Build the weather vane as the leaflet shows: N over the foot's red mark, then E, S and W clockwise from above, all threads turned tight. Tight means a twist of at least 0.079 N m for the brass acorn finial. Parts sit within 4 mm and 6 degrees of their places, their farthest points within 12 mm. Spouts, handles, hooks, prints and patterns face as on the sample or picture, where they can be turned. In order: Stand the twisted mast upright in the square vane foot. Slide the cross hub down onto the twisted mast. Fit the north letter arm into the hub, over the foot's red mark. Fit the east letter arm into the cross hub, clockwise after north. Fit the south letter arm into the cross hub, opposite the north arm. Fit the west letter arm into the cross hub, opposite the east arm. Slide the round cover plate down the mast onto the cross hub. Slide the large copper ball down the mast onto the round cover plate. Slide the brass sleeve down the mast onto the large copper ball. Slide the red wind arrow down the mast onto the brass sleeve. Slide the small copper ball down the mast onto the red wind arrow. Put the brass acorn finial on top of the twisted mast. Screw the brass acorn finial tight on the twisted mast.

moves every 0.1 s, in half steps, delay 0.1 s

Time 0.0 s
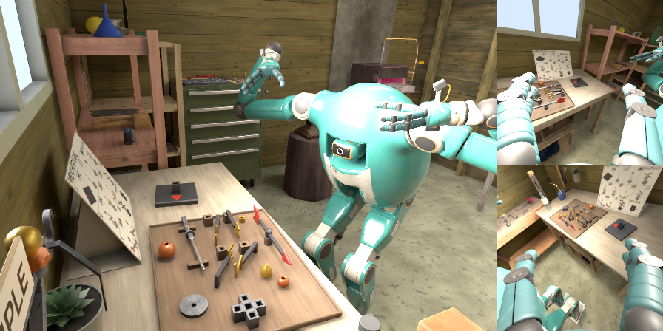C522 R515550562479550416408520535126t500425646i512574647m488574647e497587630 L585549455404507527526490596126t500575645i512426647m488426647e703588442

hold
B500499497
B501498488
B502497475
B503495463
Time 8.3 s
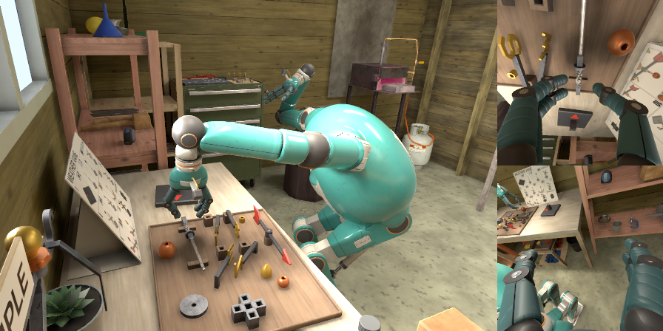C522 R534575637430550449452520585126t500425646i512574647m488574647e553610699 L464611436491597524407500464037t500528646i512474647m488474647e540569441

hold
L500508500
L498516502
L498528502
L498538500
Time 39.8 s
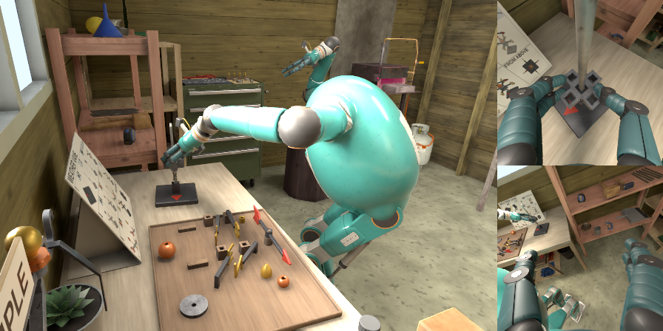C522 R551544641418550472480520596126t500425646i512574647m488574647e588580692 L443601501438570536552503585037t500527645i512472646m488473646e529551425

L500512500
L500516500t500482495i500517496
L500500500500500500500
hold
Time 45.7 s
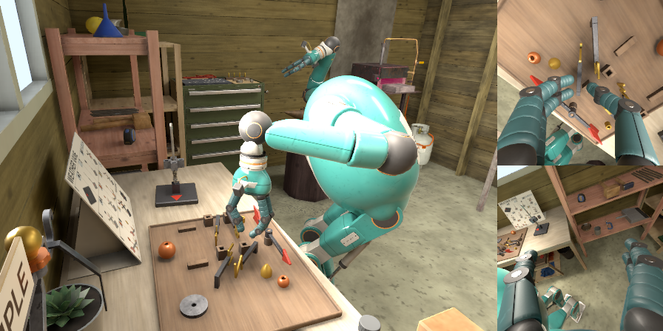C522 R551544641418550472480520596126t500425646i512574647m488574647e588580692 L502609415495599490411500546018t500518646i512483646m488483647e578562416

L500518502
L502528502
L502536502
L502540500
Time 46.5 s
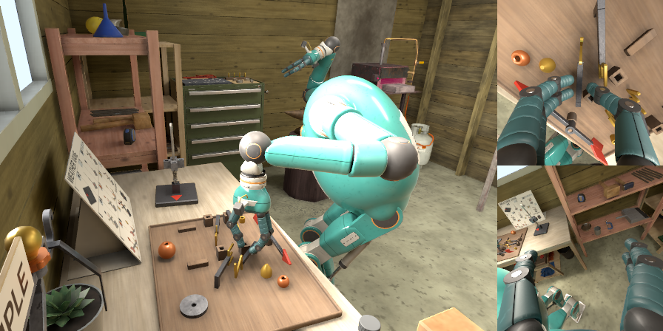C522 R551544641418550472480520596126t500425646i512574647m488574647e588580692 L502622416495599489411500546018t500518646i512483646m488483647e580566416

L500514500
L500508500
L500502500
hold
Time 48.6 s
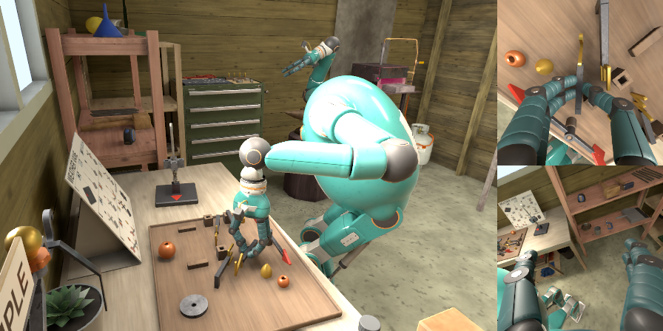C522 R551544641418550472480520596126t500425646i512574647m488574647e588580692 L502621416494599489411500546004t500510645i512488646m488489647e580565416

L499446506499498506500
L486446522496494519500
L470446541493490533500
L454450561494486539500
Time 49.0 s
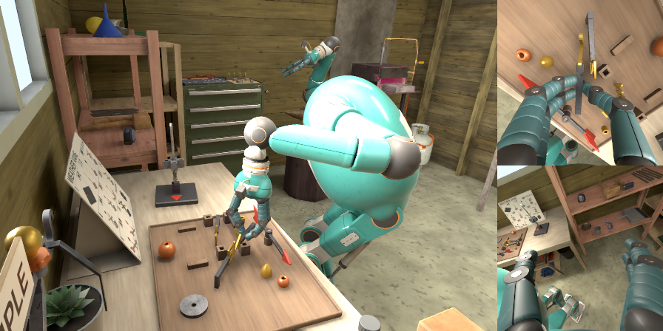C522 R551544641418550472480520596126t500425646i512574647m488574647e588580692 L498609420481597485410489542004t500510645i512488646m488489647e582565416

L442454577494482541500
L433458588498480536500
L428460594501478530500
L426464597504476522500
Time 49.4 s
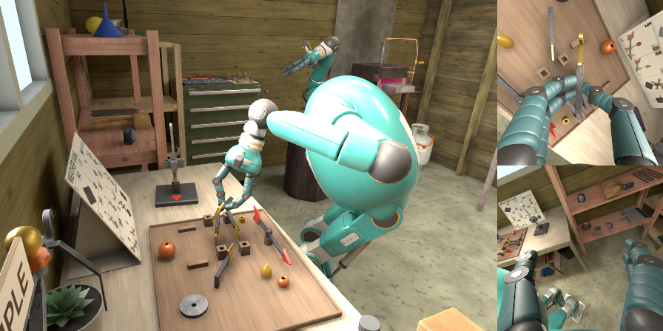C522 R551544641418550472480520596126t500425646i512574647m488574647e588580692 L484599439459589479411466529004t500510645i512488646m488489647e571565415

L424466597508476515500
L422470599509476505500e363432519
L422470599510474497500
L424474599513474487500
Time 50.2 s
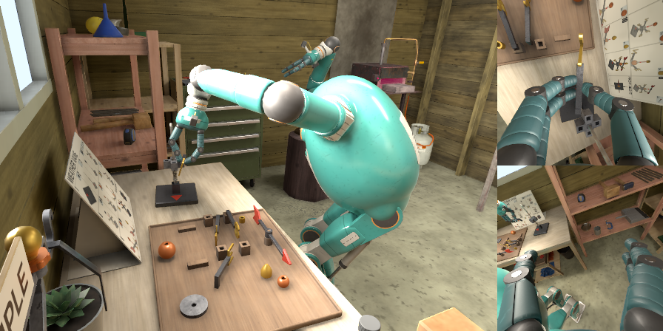C522 R551544641418550472480520596126t500425646i512574647m488574647e588580692 L452588479483596478403480488004t500509645i512488646m488489647e515536439

L456492557508484467500e431478590
L474502535506490477500t500480490i500517492
L486510520503496488500
L495506507502498496500
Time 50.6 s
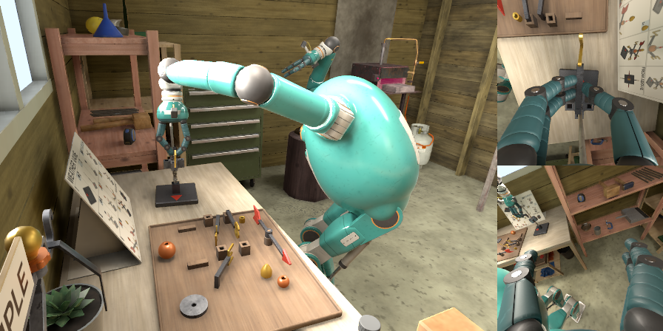C522 R551544641418550472480520596126t500425646i512574647m488574647e588580692 L446589488503598481402499479004t500510645i512489646m488489647e503533454

hold
hold
hold
hold
hold
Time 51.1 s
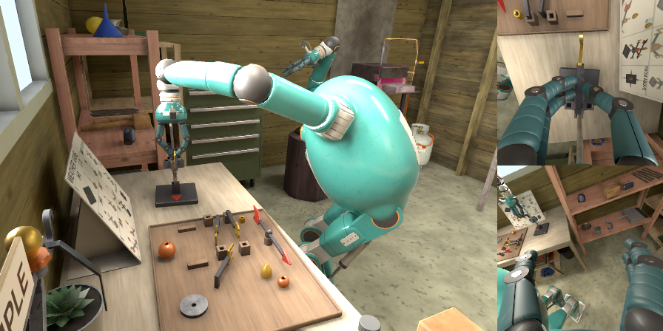C522 R551544641418550472480520596126t500425646i512574647m488574647e588580692 L446589489504598482402500479004t500510645i512489646m488489647e503533454

L500498498
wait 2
L500498500
hold
L500500500500500498500
L498500498499500494500
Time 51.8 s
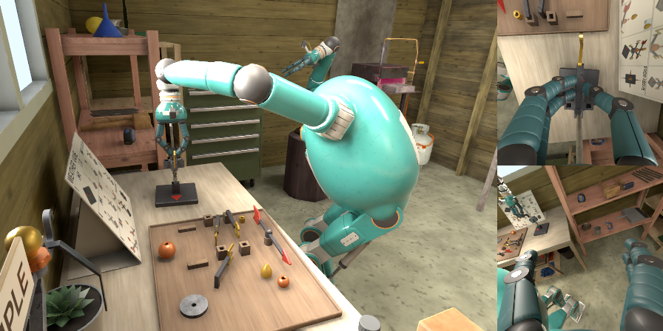C522 R551544641418550472480520596126t500425646i512574647m488574647e588580692 L446589488504598482402500479004t500510645i512489646m488489647e503533454

L497502494501500492500
L499506494501500492500
L500510496501498494500
L500508498
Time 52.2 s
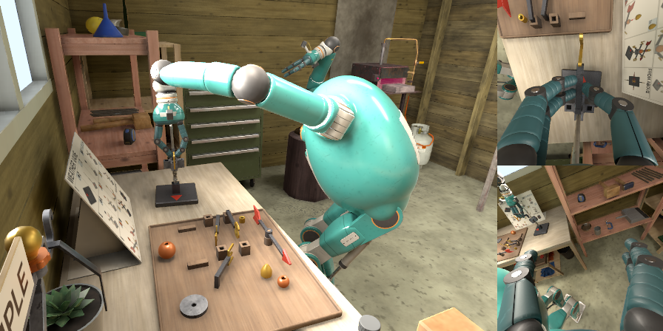C522 R551544641418550472480520596126t500425646i512574647m488574647e588580692 L445590487510598483403506478004t500510645i512489646m488489647e502533456

L500506498
hold
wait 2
L500502502
L500506502
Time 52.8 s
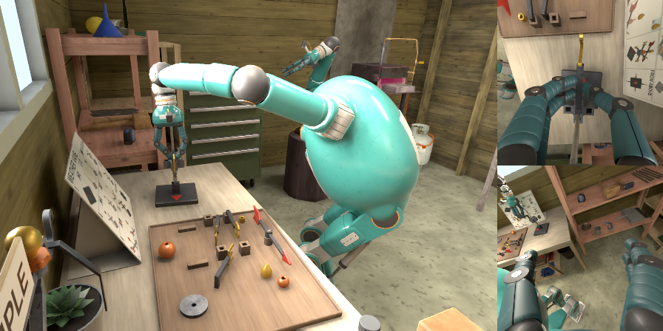C522 R551544641418550472480520596126t500425646i512574647m488574647e588580692 L445591487510598483403506478004t500510645i512489646m488489647e502533456

L500508500
L500510500
L500510500
L500510500
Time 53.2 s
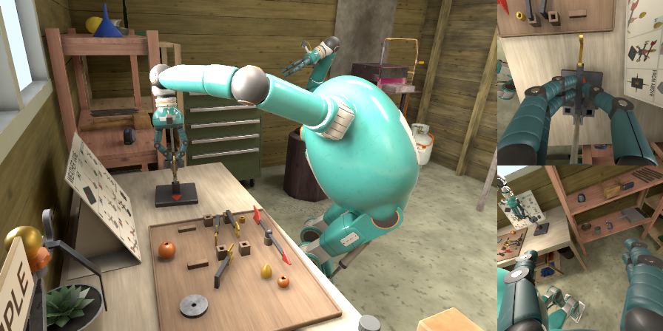C522 R551544641418550472480520596126t500425646i512574647m488574647e588580692 L445593487510598483403506478004t500510645i512489646m488489647e502534456

L500510500
L500510500
L500510500
L500510500
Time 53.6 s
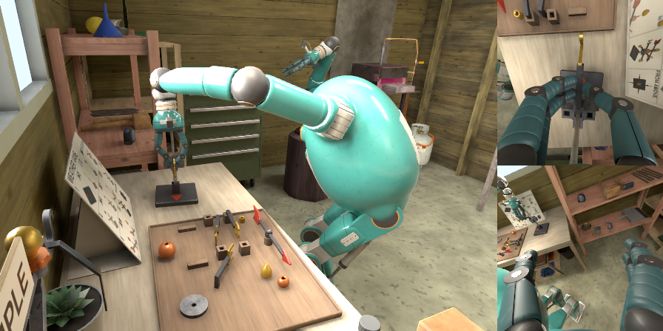C522 R551544641418550472480520596126t500425646i512574647m488574647e588580692 L445595487510598483403506478004t500510645i512489646m488489647e502534456

L502510500
L502510500
L500508500
hold
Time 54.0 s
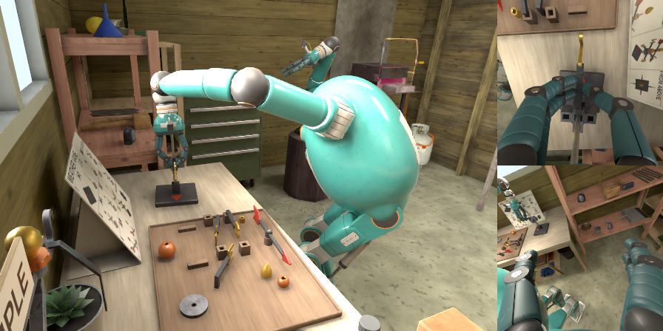C522 R551544641418550472480520596126t500425646i512574647m488574647e588580692 L446598487510598483403506478004t500510645i512489646m488489647e502535455

L500500502500502502500
hold
L500500500500500500500
hold
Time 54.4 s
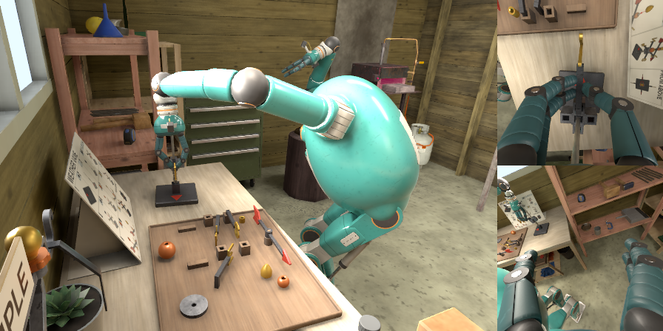C522 R551544641418550472480520596126t500425646i512574647m488574647e588580692 L446598487509598483402505479004t500510645i512489646m488489647e502535455

Lt500485493i500513494m500514494
Lt500495498i500505498m500505498
Lt500501500i500499500m500499500
Lt500502500i500498500m500498500
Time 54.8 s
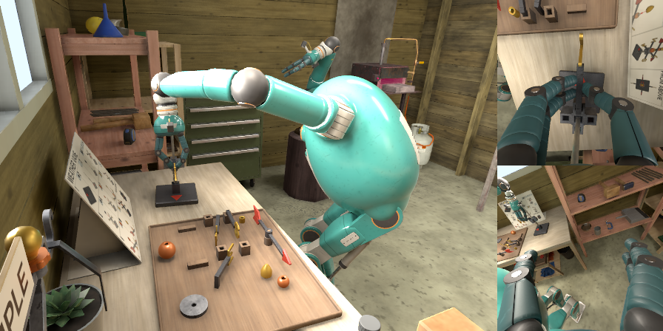C522 R551544641418550472480520596126t500425646i512574647m488574647e588580692 L446598487509598483403506478005t500511646i512488646m488489647e502535455

Lt500503500i500497500m500497500
Lt500504500i500496500m500496500
Lt500506500i500495500m500495500
Li500497500
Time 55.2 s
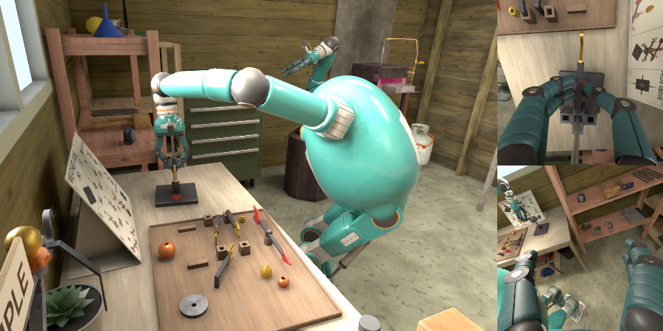C522 R551544641418550472480520596126t500425646i512574647m488574647e588580692 L446598487509598483403506478013t500515646i512485646m488485647e502535455

Lm500498500
hold
hold
hold
L500482500t500501499i500499500m500499499
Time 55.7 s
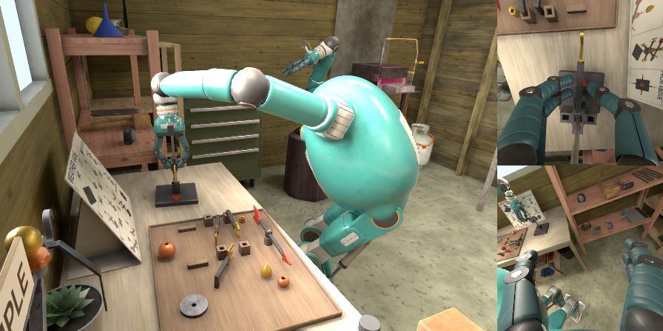C522 R551544641418550472480520596126t500425646i512574647m488574647e588580692 L446598487509598483403506478019t500519646i512482646m488482647e502535455

L500462498498498502500
L505444493497494508500t500501500m500499500
L512436483496486519500
L520446466493472529500
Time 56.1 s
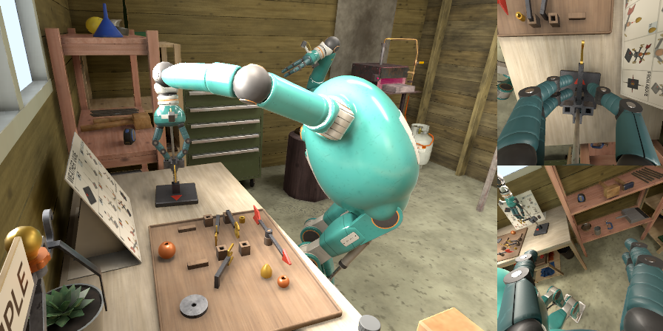C522 R551544641418550472480520596126t500425646i512574647m488574647e588580692 L447587485503598481404498473021t500520645i512482646m488481647e505532452

L527466451494460537500
L532482440498452540500
L534494438502448540500
L533502436508446535500
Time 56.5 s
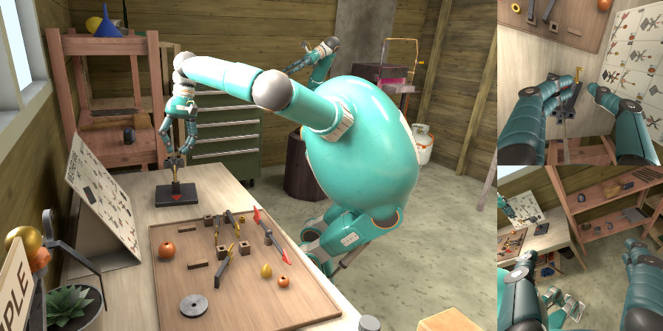C522 R551544641418550472480520596126t500425646i512574647m488574647e588580692 L453582473482595477423471443021t500520646i512482646m488481647e518536436

L533506434512446533500
L535512434513446531500e566546445
L535514434517446528500
L535516432521444524500
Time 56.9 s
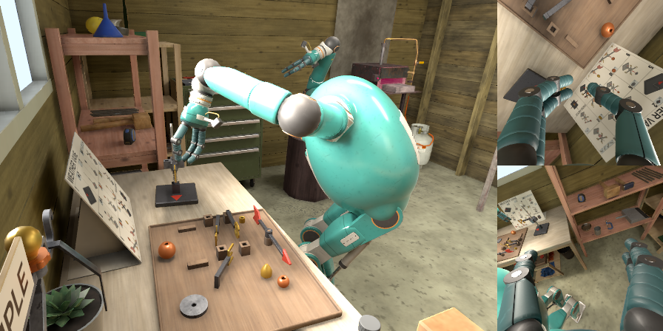C522 R551544641418550472480520596126t500425646i512574647m488574647e588580692 L460584459469592476461465415021t500520646i512482646m488481647e532547424

L533520432524446521500
L535524432526446517500
L535524432526446513500
L533524432527446511500
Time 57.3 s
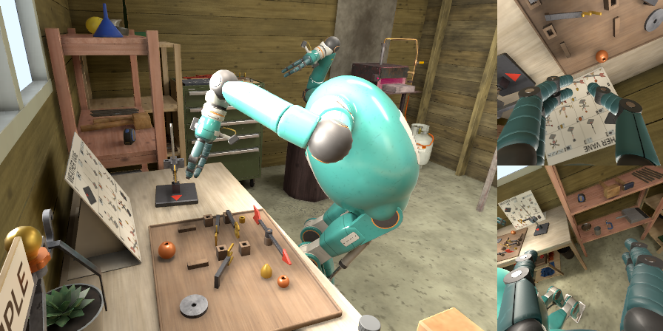C522 R551544641418550472480520596126t500425646i512574647m488574647e588580692 L467589444465591480503480402021t500520646i512482646m488481647e548559417

L533526432529444507500
L533528432530444503500
L533530432530446499500e544528497
L533532432528446495500
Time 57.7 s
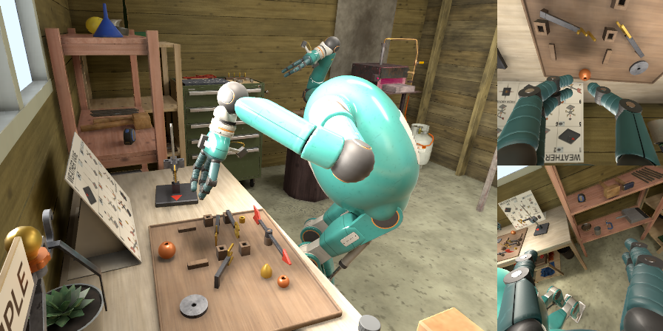C522 R551544641418550472480520596126t500425646i512574647m488574647e588580692 L474595429469594488544503410021t500520646i512482646m488481647e559568415

L531532434529446491500
L529534436529446487500
L530536438526446483500
Re500500500 L528536439524448477500e504474498
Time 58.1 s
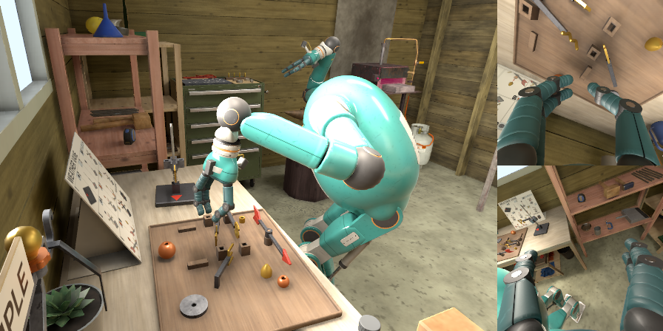C522 R551544641418550472480520596126t500425646i512574647m488574647e588580692 L482602415481598498577514438021t500520646i512482646m488481647e563571415

L526536443521452476500e494464499
L521536451517460474500e480470500
L516534464516470476500e474466501
L510532477510480481500e478472502
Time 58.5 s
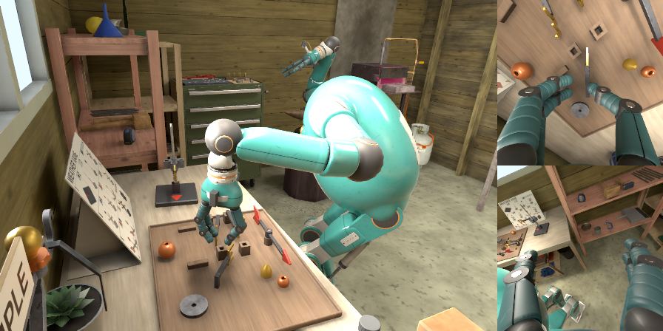C522 R551544641418550472480520596126t500425646i512574647m488574647e588580692 L487610405499599510594504466021t500520646i512482646m488481647e560563415

L505528487505490487500
L502516496
hold
hold
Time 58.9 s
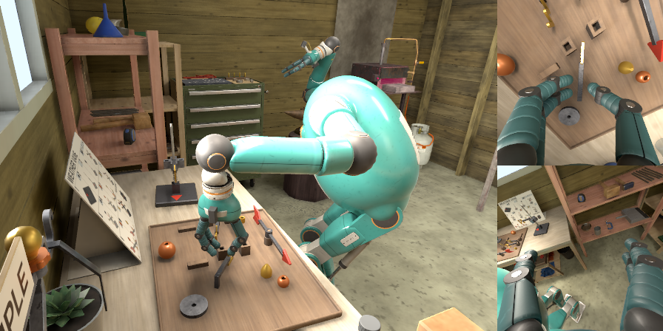C522 R551544641418550472480520596126t500425646i512574647m488574647e588580692 L488614403504599512596500470021t500520646i512482646m488481647e557562415

L498500500
L498502500
L500508500
L502514502
L502524502
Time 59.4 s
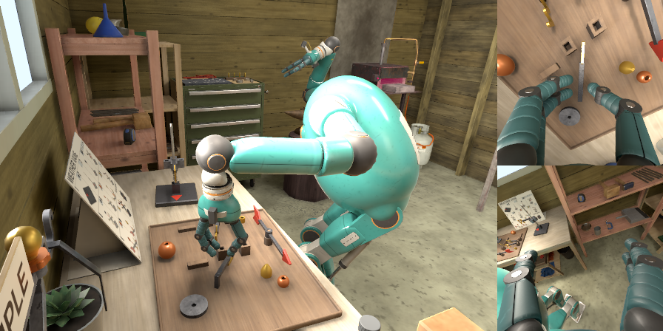C522 R551544641418550472480520596126t500425646i512574647m488574647e588580692 L487615403504599512595500470021t500520646i512482646m488481647e557562415

L502532500
L500534500
L500532500
L500524500
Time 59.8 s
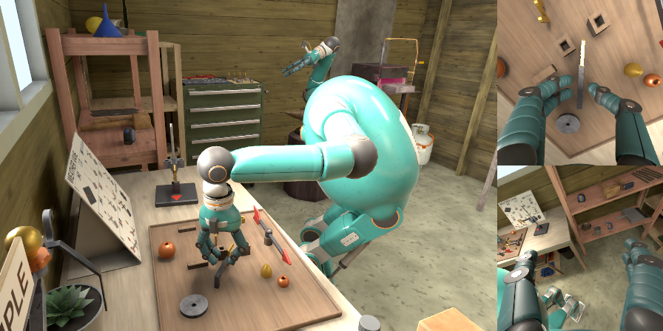C522 R551544641418550472480520596126t500425646i512574647m488574647e588580692 L487622404504599512595500470021t500520646i512482646m488481647e558564415

L502514500
L500506500
hold
hold
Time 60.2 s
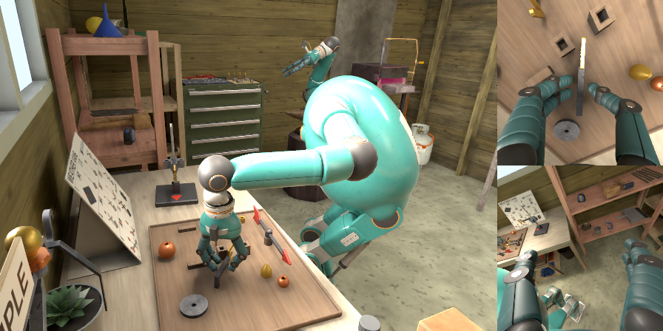C522 R551544641418550472480520596126t500425646i512574647m488574647e588580692 L488625404504599512595500470021t500520646i512482646m488481647e558565415

Lt500495500i500504500m500504500
Li500505500m500505500
Lt500494500m500505500
Lt500494500i500505500m500505500
Lt500495500i500505500m500505500
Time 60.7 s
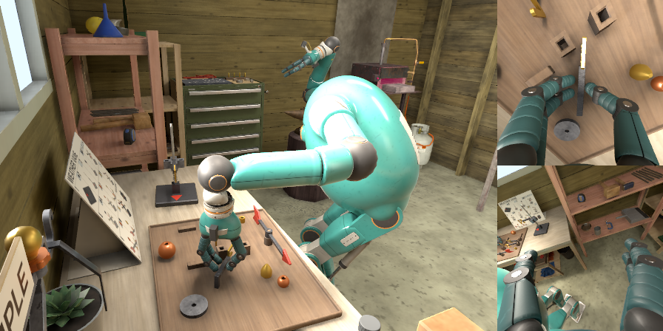C522 R551544641418550472480520596126t500425646i512574647m488574647e588580692 L488625404504599512595500470012t500515646i512486646m488486647e558565415

Lt500494500i500505500m500505500
Lt500499500i500501500m500503500
Lt500491496i500506497m500506497
Lt500484491i500512494m500512494
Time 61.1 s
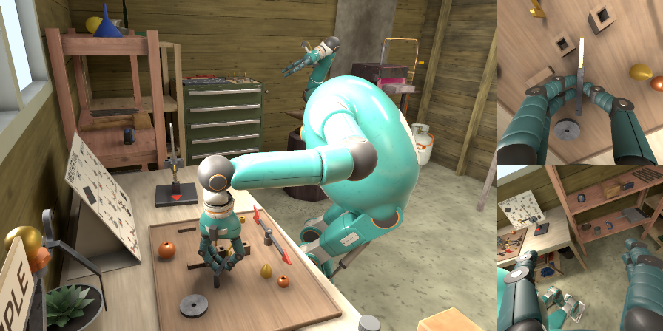C522 R551544641418550472480520596126t500425646i512574647m488574647e588580692 L488625404504599512595500470007t500512647i512488647m488488647e558565415

Lt500478488i500516492m500516492
hold
Li500516493m500516493
hold
hold
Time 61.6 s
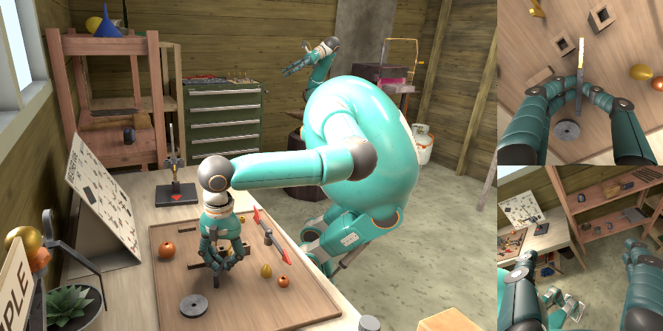C522 R551544641418550472480520596126t500425646i512574647m488574647e588580692 L488625404504599512595500470004t500510645i512489646m488489646e558565415

L500482500
L500464500
L500454502498500502500
L496450502496502504500
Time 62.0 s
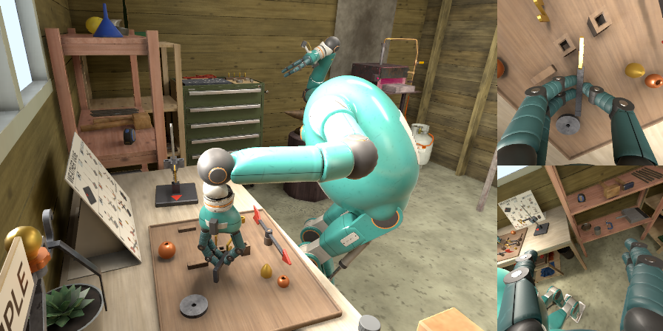C522 R551544641418550472480520596126t500425646i512574647m488574647e588580692 L487619404503599512595501470004t500510645i512489646m488489646e558563415

L485454508493516511500
L472460517490530519500
L462468522486542524500
L457472527482550524500
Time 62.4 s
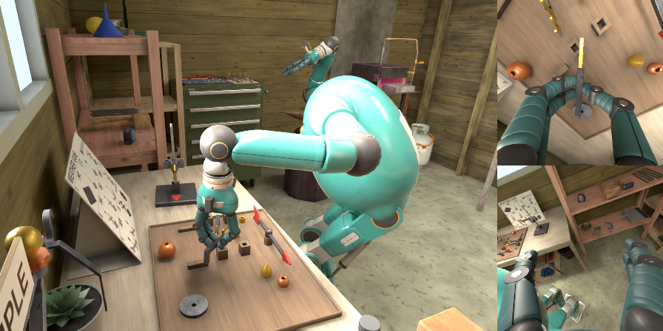C522 R551544641418550472480520596126t500425646i512574647m488574647e588580692 L482610407492600505587509451004t500510645i512489646m488489646e560562415

L453476529480554522500
L451478531480554520500
L451480533478556518500
L453482533478556516500
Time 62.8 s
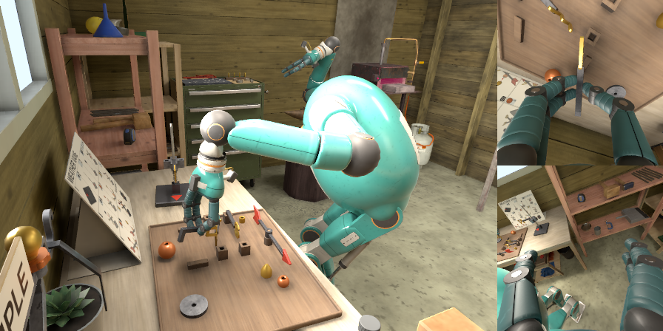C522 R551544641418550472480520596126t500425646i512574647m488574647e588580692 L471605413476597496557510419004t500510645i512489646m488489646e558562415

L456482535475556513500
L456484537475554511500
L456484537473554509500
L458484537472554505500
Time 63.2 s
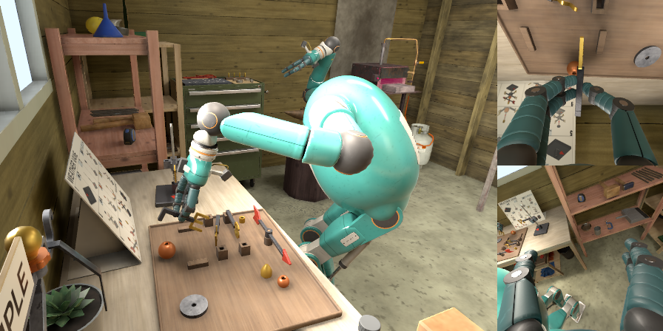C522 R551544641418550472480520596126t500425646i512574647m488574647e588580692 L461601421465593489519496402004t500510645i512489646m488489646e554561416

L460484541472554503500
L462486540472554503500
L462488540470554501500
L463486544470556499500
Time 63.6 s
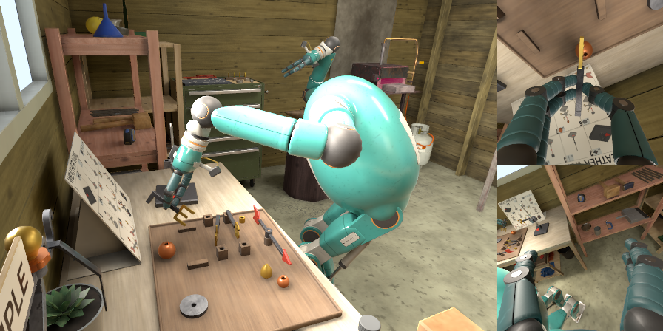C522 R551544641418550472480520596126t500425646i512574647m488574647e588580692 L452598430458590485478474406004t500510645i512489646m488489646e547557417

L465486546470554497500
L467488546469554495500
L469488546469554495500e464470516
L469488546469552493500
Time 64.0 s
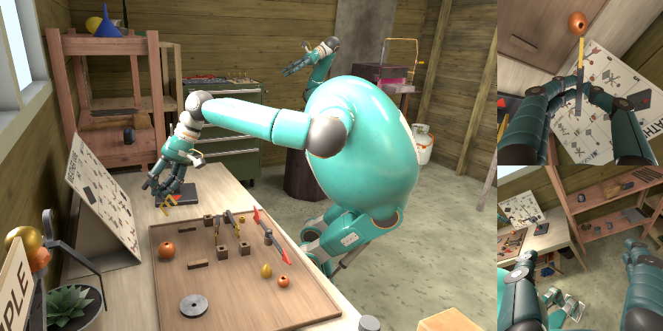C522 R551544641418550472480520596126t500425646i512574647m488574647e588580692 L444595440454587483443456431004t500510645i512489646m488489646e540552420

L471488549469552491500
L473488549471554491500
L473488549473554489500
L475488551470552487500
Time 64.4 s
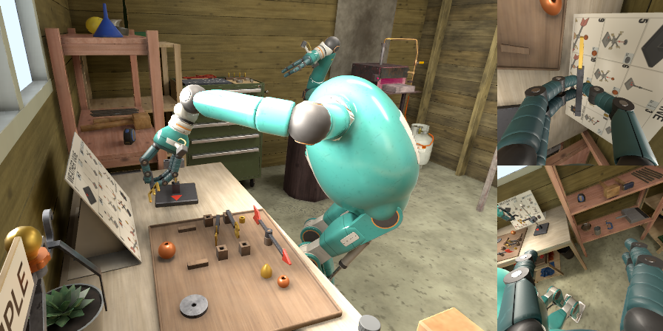C522 R551544641418550472480520596126t500425646i512574647m488574647e588580692 L438593450453586482419450471004t500510645i512489646m488489646e531547424

L478488555470552487500
L480488554474554487500
L480490554474554485500
L482490556474554485500
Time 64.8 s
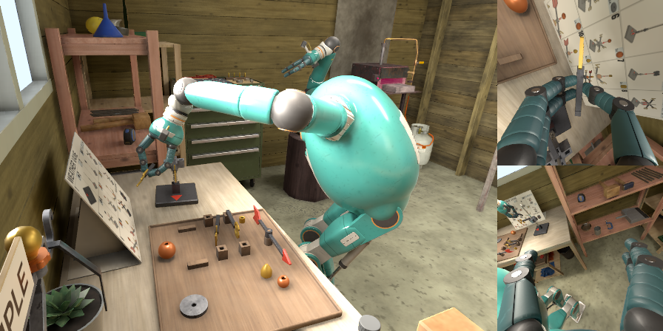C522 R551544641418550472480520596126t500425646i512574647m488574647e588580692 L434591462455587482411457516004t500510645i512489646m488489646e522541431

L484490558476554482500
L486490558478554482500
L486490558480554482500
L488492558482556480500
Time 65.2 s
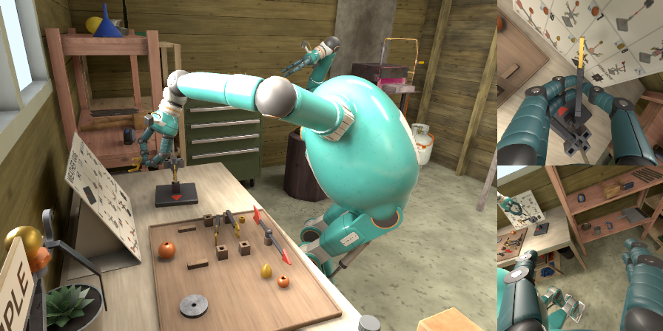C522 R551544641418550472480520596126t500425646i512574647m488574647e588580692 L430589475460590484422475557004t500510645i512489646m488489646e514536439

L490492559484556480500e465484544
L492492559486556479500e465490544
L494494559490554479500
L494494557492552479500
